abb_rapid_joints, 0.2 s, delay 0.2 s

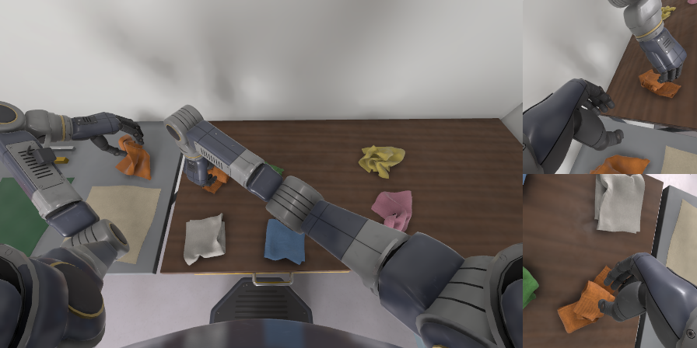R joints -37 59 -24 41 21 -95 -100, 482 153 890, 54 -25 -80, -71 38 -59, 25, tips 15 27 125, 21 66 125, 4 67 125, -12 67 122, -27 69 110. L joints 45 43 -5 77 59 -109 -66, 495 372 1002, 15 -19 -97, -61 75 -25, 40, tips 15 -19 125, 21 -74 126, 4 -75 125, -12 -75 122, -28 -77 109. Torso joints 623. Base. Head 0 57. Camera 103 3 1471, 54 0 -84, 0 -100 0
T_ROB_R: MoveAbsJ [-37.1,58.6,-24.2,41.1,21.5,-95.1,-100.4], vmax, fine, tool0;
T_ROB_R: g_MoveTo 24.8;
T_ROB_R: Set_thumb [15.1,26.9,124.6];
T_ROB_R: Set_index [21.0,66.4,125.0];
T_ROB_R: Set_middle [3.7,66.9,125.2];
T_ROB_R: Set_ring [-12.4,66.6,121.5];
T_ROB_R: Set_little [-27.1,68.5,109.7];
T_ROB_L: MoveAbsJ [45.2,42.7,-4.5,77.4,59.1,-109.2,-66.4], vmax, fine, tool0;
T_ROB_L: g_MoveTo 39.7;
T_ROB_L: Set_thumb [15.2,-19.5,124.8];
T_ROB_L: Set_index [20.6,-73.8,125.8];
T_ROB_L: Set_middle [3.8,-74.6,125.4];
T_ROB_L: Set_ring [-12.2,-75.3,121.9];
T_ROB_L: Set_little [-27.9,-77.1,109.3];
Set_torso [623.3];
Set_base [0.0,0.0,0.0];
Set_head [-0.1,57.4];

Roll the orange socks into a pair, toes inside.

T_ROB_R: MoveAbsJ [-33.4,60.2,-17.3,41.0,27.1,-98.0,-97.0], vmax, fine, tool0;
T_ROB_R: g_MoveTo 25.0;
T_ROB_R: Set_thumb [14.5,26.2,124.3];
T_ROB_R: Set_index [21.5,66.6,125.2];
T_ROB_R: Set_middle [3.7,66.8,125.1];
T_ROB_R: Set_ring [-12.5,66.7,121.5];
T_ROB_R: Set_little [-27.0,68.3,109.7];
T_ROB_L: g_MoveTo 39.3;
T_ROB_L: Set_thumb [15.3,-19.5,124.8];
T_ROB_L: Set_index [20.6,-74.0,125.9];
T_ROB_L: Set_middle [3.8,-74.5,125.1];
T_ROB_L: Set_ring [-12.2,-76.1,121.8];
T_ROB_L: Set_little [-27.8,-77.6,109.3];
